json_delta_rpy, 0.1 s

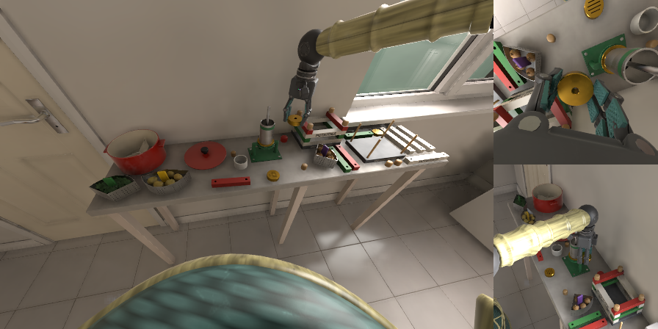R 751 -47 184, 0 1 -100, 29 96 1, 56. Camera 130 17 519, 69 15 -71, 21 -98 0

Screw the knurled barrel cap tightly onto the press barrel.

{"arm": {"position": {"x": -2.3, "y": 5.9, "z": 17.1}, "rotation": {"roll": 0.0, "pitch": 0.0, "yaw": 3.9}, "grip": 0.43}}
